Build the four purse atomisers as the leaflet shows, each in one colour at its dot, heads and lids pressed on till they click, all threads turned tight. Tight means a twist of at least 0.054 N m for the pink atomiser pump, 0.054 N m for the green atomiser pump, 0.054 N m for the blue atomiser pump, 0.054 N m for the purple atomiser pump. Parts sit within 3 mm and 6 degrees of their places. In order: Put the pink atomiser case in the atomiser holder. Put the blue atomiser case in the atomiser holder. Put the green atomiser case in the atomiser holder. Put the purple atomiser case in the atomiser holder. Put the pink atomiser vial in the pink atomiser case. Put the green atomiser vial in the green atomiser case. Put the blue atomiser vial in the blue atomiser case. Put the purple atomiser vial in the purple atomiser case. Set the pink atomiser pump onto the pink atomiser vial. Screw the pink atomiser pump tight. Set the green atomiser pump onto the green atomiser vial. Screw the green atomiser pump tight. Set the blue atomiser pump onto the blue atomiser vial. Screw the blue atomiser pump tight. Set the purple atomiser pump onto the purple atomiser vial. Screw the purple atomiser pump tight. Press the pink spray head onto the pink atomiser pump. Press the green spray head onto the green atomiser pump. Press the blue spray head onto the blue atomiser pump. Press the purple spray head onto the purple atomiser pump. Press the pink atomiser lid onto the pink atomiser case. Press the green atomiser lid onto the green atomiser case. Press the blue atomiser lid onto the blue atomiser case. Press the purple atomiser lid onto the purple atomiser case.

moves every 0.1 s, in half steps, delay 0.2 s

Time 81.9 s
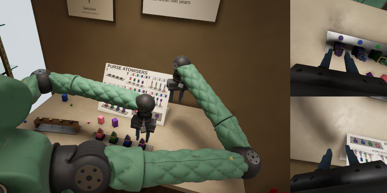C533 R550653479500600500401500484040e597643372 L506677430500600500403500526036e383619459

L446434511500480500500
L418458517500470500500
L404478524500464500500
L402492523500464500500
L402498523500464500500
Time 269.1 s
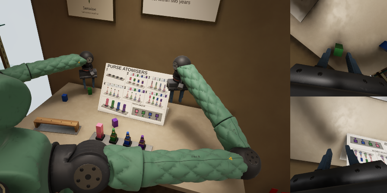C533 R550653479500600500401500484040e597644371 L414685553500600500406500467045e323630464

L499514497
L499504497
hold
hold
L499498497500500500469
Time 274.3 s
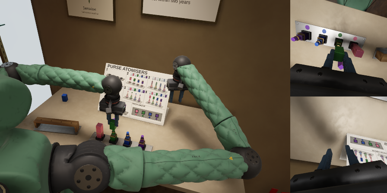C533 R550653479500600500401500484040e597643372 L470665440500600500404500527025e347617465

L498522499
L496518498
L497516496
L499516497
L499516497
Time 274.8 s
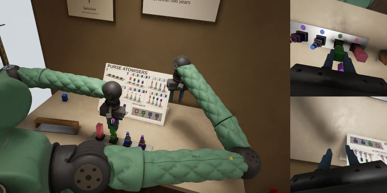C533 R550653479500600500401500484040e597643372 L470672440500600500404500527025e346621466

L499514497
L499510497
L496506498
hold
hold
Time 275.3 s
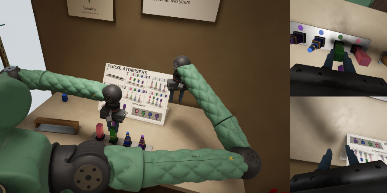C533 R550653479500600500401500484040e597643372 L470676440500600500404500527025e346623466

L498504499499500502520
hold
L497500496
L497490496
L499474497
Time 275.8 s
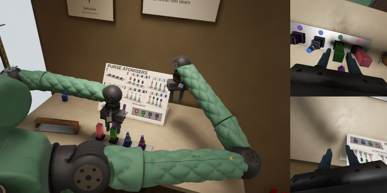C533 R550653480500600500401500484040e597643372 L470676440500600500404500527045e347623466

L498456499
L491432505
L480416514500498500500
L456434539
L433466563500496500500
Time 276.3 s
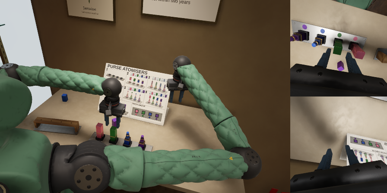C533 R550653479500600500401500484040e597643372 L468663442500600500403500526045e344616465

L422492573500496500500
L422502573500496500500
L422508573500496500500
L423508571502496501500
L421508575502496501500
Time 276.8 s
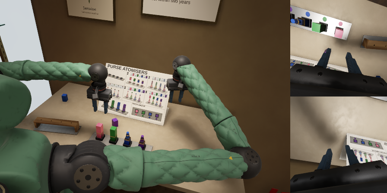C533 R550653479500600500401500484040e597643371 L448660461500600499403500523045e322617464

L422508573
L422508573500496500500
L422508573
L421508575502496501500
L424506574502496501500
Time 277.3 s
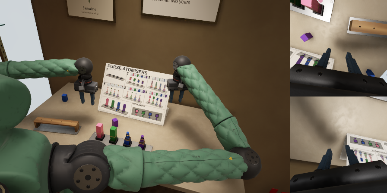C533 R550653479500600500401500484040e597643371 L427663482500600500402500520045e303620459

L422506573500496500500
L422508573500496500500
L422508573502496501500e469502487
L422508573502496501500
L422506573500496500500
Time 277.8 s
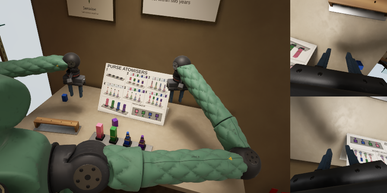C533 R550653479500600500401500484040e597644371 L403666505500600500401500515045e289622454

L422508573500496500500
L425514570502496501500
L433520563502496501500
L447530550
L460536536502498501500
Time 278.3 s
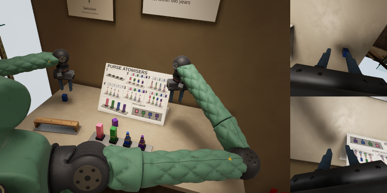C533 R550653479500600500401500484040e597644371 L385670523500600499401500512045e281625450

L477534520
L489526508
L496516500
L496506498
hold
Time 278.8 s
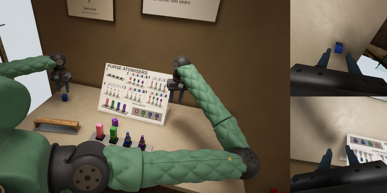C533 R550653479500600500401500484040e597644371 L379679529499600500401499511045e280629450

L499498497
hold
hold
L499512497
L499526497
L498534499501498498500
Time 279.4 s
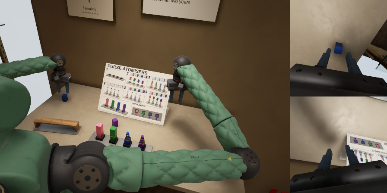C533 R550653479500600500401500484040e597644371 L379680529499600500401499511045e280630450

L498530499
L499524497
L499516497
hold
hold
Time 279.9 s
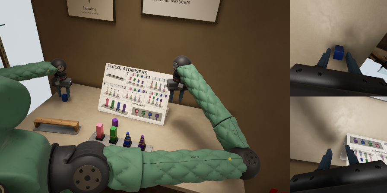C533 R550653479500600500401500484040e597644371 L379689529500600500401500510045e280634450

hold
L499498497500500500469
hold
hold
hold
hold
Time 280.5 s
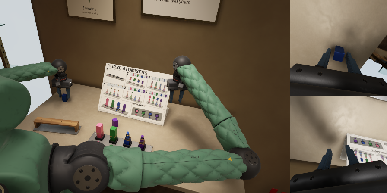C533 R550653479500600500401500484040e597644371 L379689529500600500401500510025e280634450

hold
L499484497
L499464497
L506438492
L516416481
L534410468500502500500
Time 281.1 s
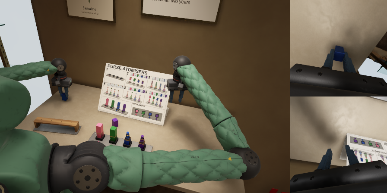C533 R550653479500600500401500484040e597644371 L380682529500600500401500510025e280631450

L553428450
L568448438500504500500
L577468429
L579484425498504499500
L582488424498504499500
